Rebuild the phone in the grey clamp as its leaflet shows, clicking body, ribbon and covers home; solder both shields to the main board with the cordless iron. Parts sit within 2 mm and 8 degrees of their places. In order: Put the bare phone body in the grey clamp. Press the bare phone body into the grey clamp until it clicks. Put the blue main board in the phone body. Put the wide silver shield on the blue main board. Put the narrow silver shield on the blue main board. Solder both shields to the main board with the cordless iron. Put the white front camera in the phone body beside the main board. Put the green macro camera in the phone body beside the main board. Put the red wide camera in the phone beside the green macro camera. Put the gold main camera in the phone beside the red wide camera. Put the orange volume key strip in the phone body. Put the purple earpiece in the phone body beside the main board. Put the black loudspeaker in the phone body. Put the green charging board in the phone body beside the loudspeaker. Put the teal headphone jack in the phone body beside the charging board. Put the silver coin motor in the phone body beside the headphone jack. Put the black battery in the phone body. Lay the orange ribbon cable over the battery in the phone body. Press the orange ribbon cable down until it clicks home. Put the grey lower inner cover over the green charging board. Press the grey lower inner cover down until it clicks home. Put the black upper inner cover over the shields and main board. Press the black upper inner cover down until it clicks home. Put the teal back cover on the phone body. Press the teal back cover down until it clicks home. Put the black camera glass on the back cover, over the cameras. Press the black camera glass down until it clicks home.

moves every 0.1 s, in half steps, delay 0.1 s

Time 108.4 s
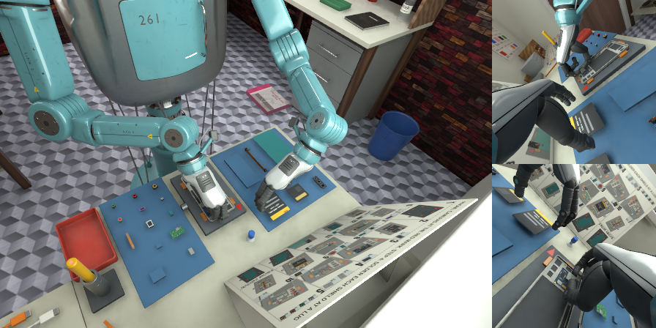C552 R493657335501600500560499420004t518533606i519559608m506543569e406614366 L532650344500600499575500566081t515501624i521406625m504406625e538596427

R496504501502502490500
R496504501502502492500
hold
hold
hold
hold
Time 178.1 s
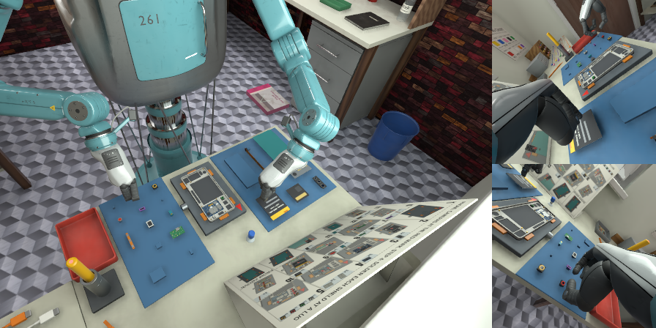C552 R441652343500600500553500415005t518533606i518562608m506543574e355599370 L526650345496600494570507571000t521456580i517453624m506456574e540598432

L436500511478474515500
L435502513478472515500
L435502513480472516500
L436502511480474516500
L438506510480478514500
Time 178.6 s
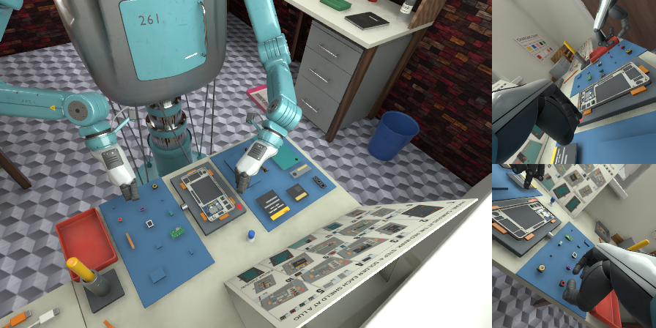C552 R441652343500600500553500415005t518533606i518562608m506543574e355599370 L509650347487595473548530582000t521456580i517453624m506456574e531610449

L443512507485482511500
L457518500492490506500
L475520494
L491518494
L499512496
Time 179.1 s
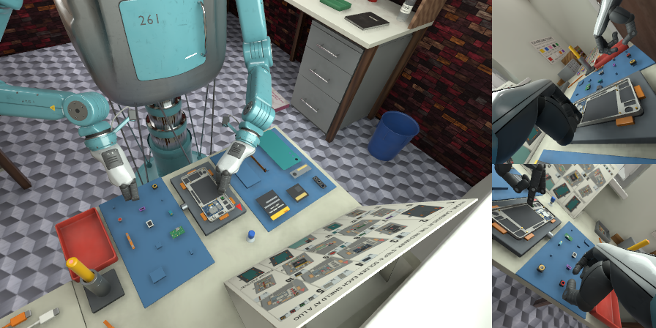C552 R441652343500600500553500415005t518533606i518562608m506543574e355599370 L498654347484592463537540584000t521456580i517453624m506456574e519615456

L501504496
L503502497
L503500497
L503500497
L503500495
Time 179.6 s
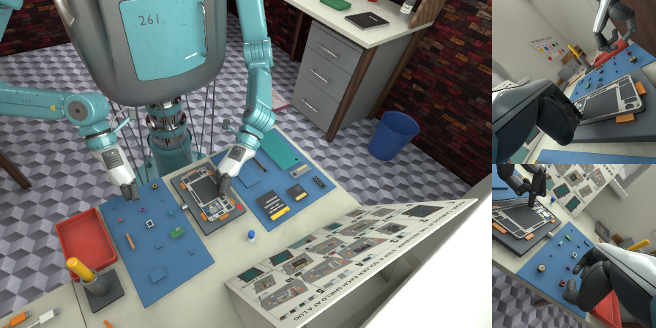C552 R441652343500600500553500415005t518533606i518562608m506543574e355599370 L498655346484592463537540584000t521456580i517453624m506456574e520615455

L505500495
L505502495
L507500498
L513486497500502498500
L521474497503504497500i499496501
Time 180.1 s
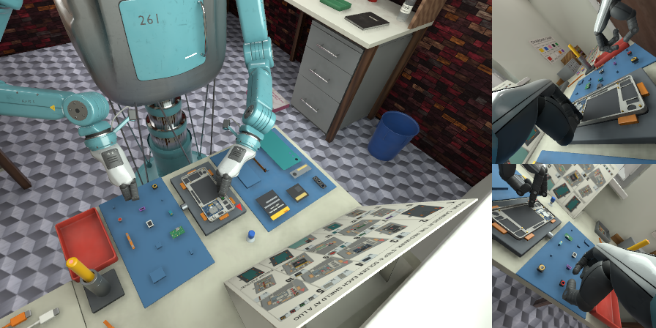C552 R441652343500600500553500415005t518533606i518562608m506543574e355599370 L498654346483592463537540584000t521456580i518455624m506456574e520615454

L540480495511512490500i499496501
L557488495518522486500i500498501
L565494493522528485500
L567496494522528485500
L567496496522526485500
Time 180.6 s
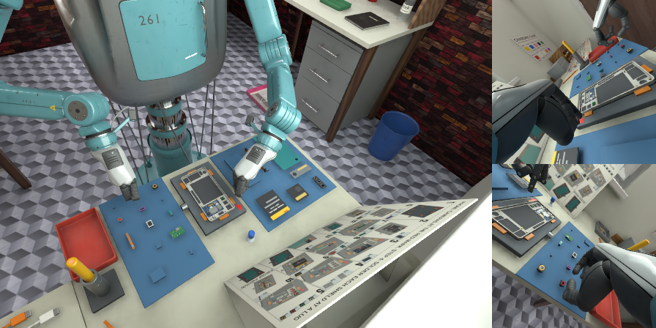C552 R441652343500600500553500415005t518533606i518562608m506543574e355599370 L512650345489597478555524580000t521456580i517452625m506456574e531609446

L565496495522526485500
L563498493520526486500
L557498493518524486500
L544496496513516491500i500501500
L531496499507508496500
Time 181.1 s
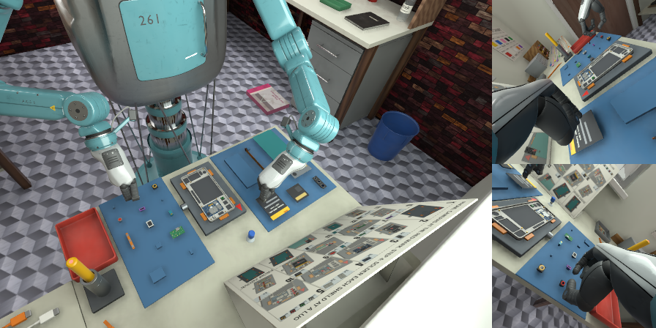C552 R441652343500600500553500415005t518533606i518562608m506543574e355599370 L529650344499600497573503568000t521456580i517452625m506456574e540597431

hold
L504500499
hold
hold
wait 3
R500512500
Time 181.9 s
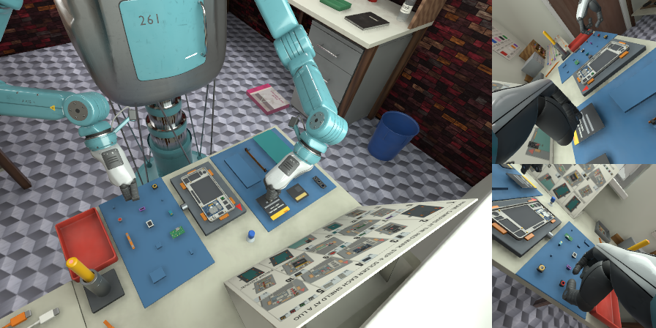C552 R441652343500600500553500415005t518533606i518562608m506543574e355599370 L531650344500600499575501566000t521456580i518453624m506456574e541594428

R500524502
R500530502
R500528502
R500522502
R500514500
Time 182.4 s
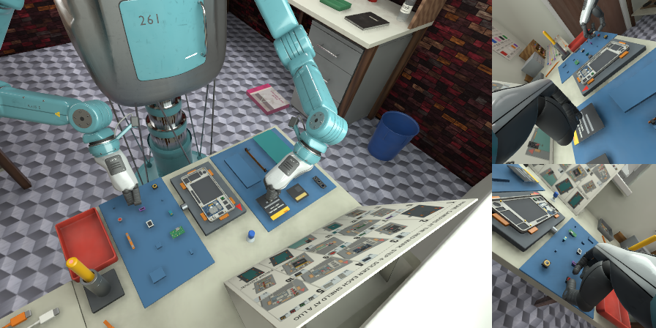C552 R441659343500600500553500415005t518533606i518562608m506543574e355600372 L531650344500600499575501566000t521456580i518453624m506456574e541594428

R500506500
R500502500
hold
Rt500503500i500497499
Rt500505500i500495499
hold
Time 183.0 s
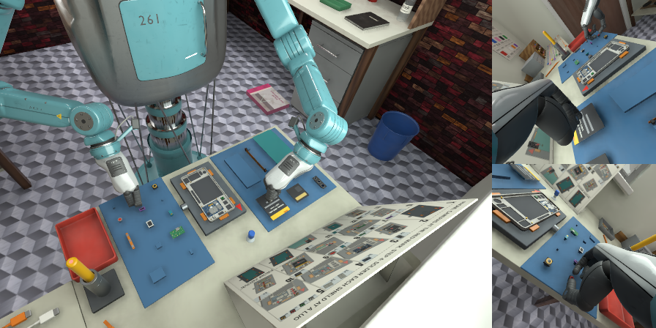C552 R441660343500600500553500415003t518534606i518561608m506543574e356600373 L531650344500600499575501566000t521456580i518454624m506456574e541594428

Ri501495500
Ri501495500
hold
Rt500498499i500499499
Rt500500498i500499498m500500497
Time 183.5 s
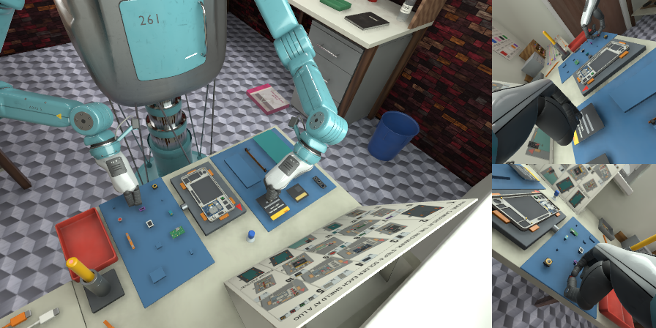C552 R441660343500600500553500415000t518537607i519555608m506543574e356600373 L531650344500600499575501566000t521456580i518454624m506456574e541594428

hold
Rt500502499i500497499m500500497
Rm500500497
R500496500m500500497
R500490500m500500497
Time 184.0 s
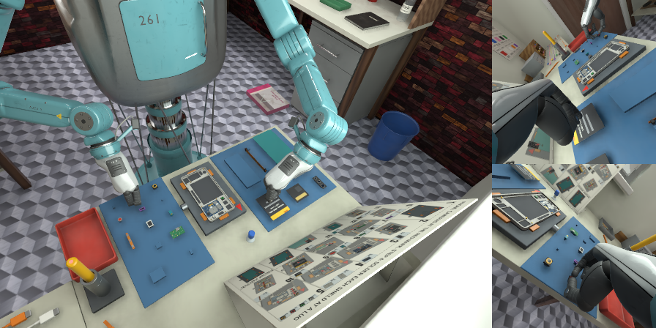C552 R441660343500600500553500415000t518536606i519555607m506543570e356600373 L531650344500600499575501566000t521456580i518454624m506456574e541594428

R500484500t500503499m500500497
R500480500
R500482500
R500484500
hold
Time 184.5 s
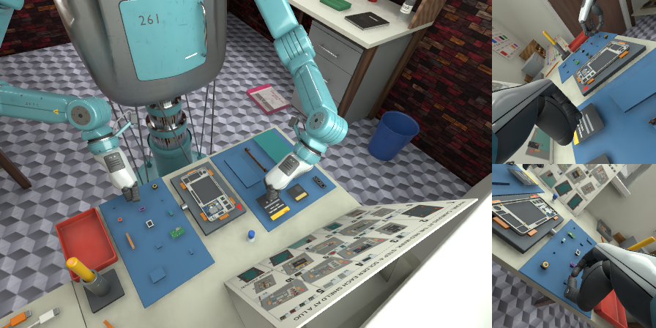C552 R441656343500600500553500415000t518536606i519555608m506543567e355599372 L531650344500600499575501566000t521456580i518453624m506456574e541594428

R500496498
hold
R500500500
R502500500
R510494500
R523488499
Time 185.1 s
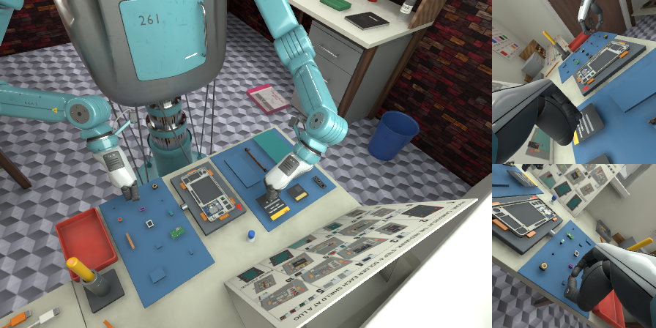C552 R441655343500600500553500415000t518536606i519555608m506543567e355599372 L531650344500600499575501566000t521456580i518454624m506456574e541594428

R544490498
R562496499
R577500498e578542494
R585500496e587540490
R592500495
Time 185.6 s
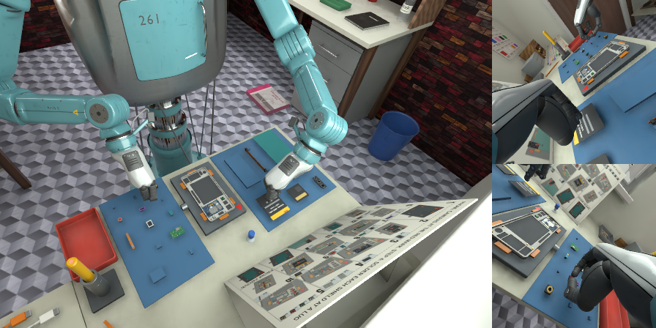C552 R454653343500600500553500415000t518536606i519555608m506543567e368607371 L531650344500600499575501566000t521456580i518454624m506456574e541594428

R594500496
R593498498
R591498497
R589498497
R585500498
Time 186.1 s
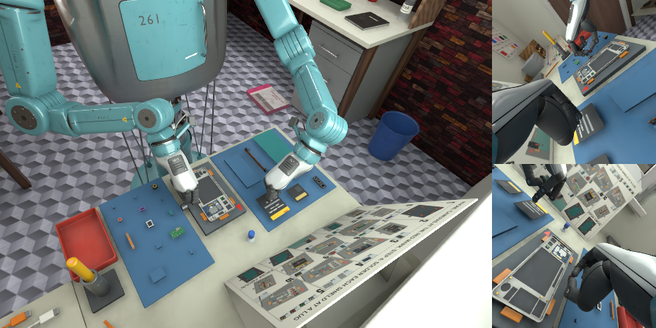C552 R479653341500600500553500415000t518536606i519555608m506543567e394615370 L531650344500600499575501566000t521456580i518454624m506456574e541594428

R577500498
R566500498
R550508498
R533516500e528494494
R516518500
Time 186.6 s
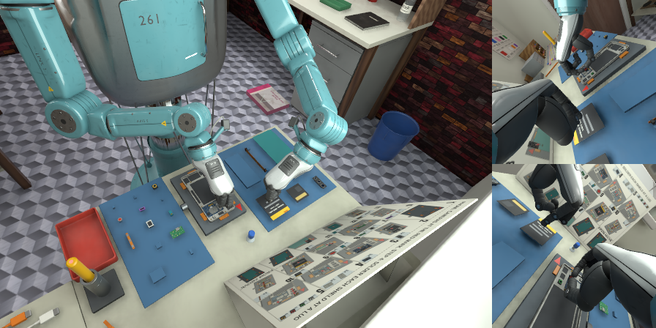C552 R498654341500600500553500415000t518536606i519555608m506543567e413614370 L531650344500600499575501566000t521456580i518454624m506456574e541594428

R506516499
hold
R500504500
hold
hold
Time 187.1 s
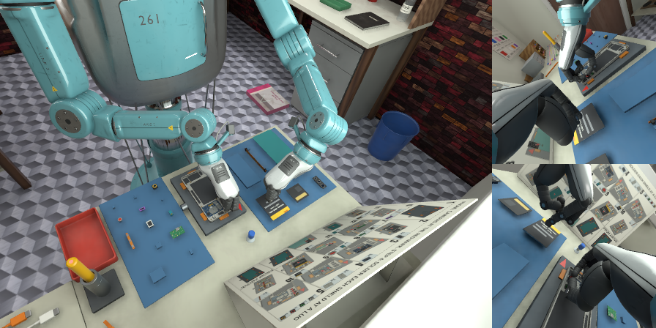C552 R501657341500600500553500415000t518536606i519555608m506543567e414614370 L531650344500600499575501566000t521456580i518454624m506456574e541594428

hold
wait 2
R500502502500506500500
R500502502500510500500
R500502500
hold
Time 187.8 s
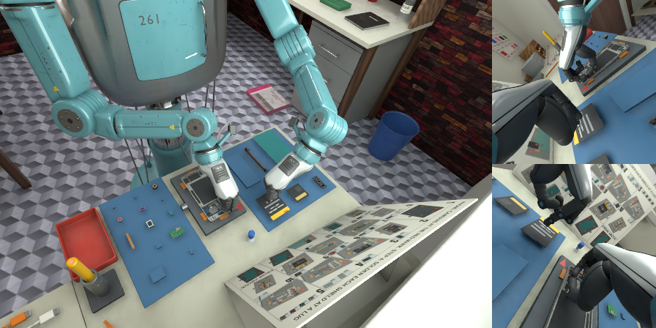C552 R500657341500600500550500413000t518536606i519555608m506543567e415614370 L531650344500600499575501566000t521456580i518454624m506456574e541594428

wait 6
R502500500
hold
hold
hold
hold
hold
Rt500501499i500499499
Rt499500500i500499500
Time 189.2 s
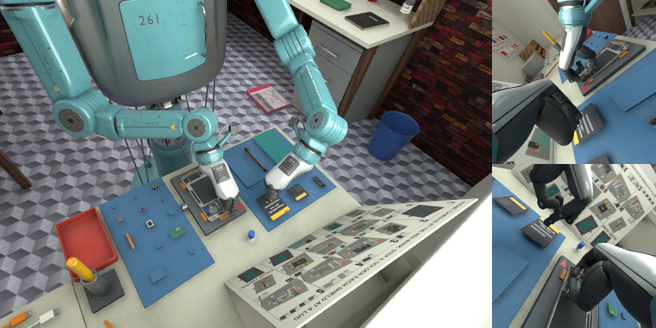C552 R501657341500600500550500413000t518536606i519555608m506543567e415614371 L531650344500600499575501566000t521456580i518454624m506456574e541594428

Rt500499500i500501500
Rt500498500i500502500
Rt501497500i500503500
Rt500499500i499505500m500500502
hold
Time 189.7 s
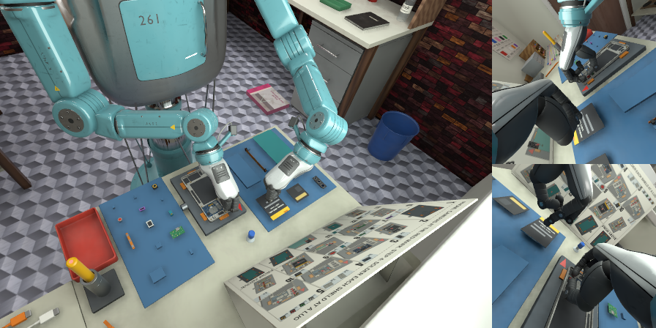C552 R501657341500600500550500413002t518533606i519557608m506543567e415614371 L531650344500600499575501566000t521456580i518454624m506456574e541594428

Rm500500502
R498492501m500500502
R491478502m500500502
R472476506t500497500i500502500m500500502
R446482512m500500502e445506497
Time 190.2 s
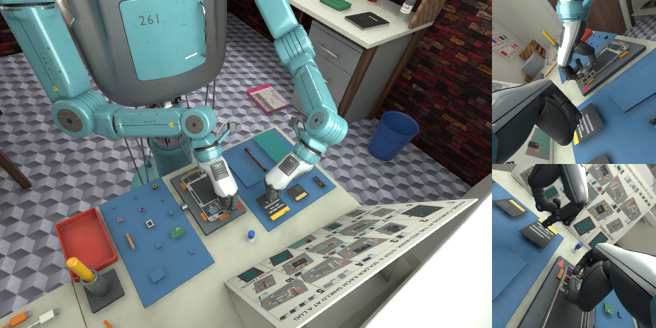C552 R499654341500600500550500413003t517534606i518561608m506543570e415614371 L531650344500600499575501566000t521456580i518454624m506456574e541594428

R422490516500498500500m500500502e422504491
R409494519t500499501m500500502e406502496
R404496522502498500500m500500502
R402496522502498500500m500500502
R407498519500496502500
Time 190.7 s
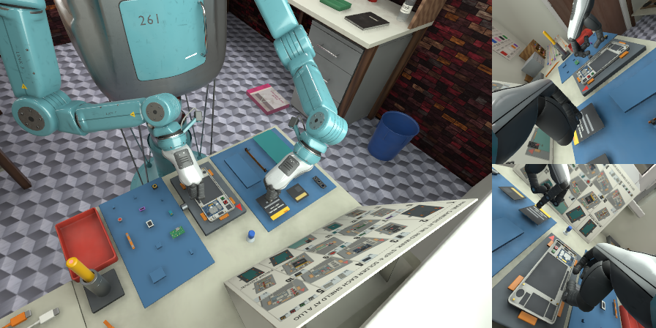C552 R477652346501600500551500414007t517531607i518562608m506543573e394615370 L531650344500600499575501566000t521456580i518454624m506456574e541594428

R411500518
R422500516
R435502513502498500500
R453502509e448476496
R465504508
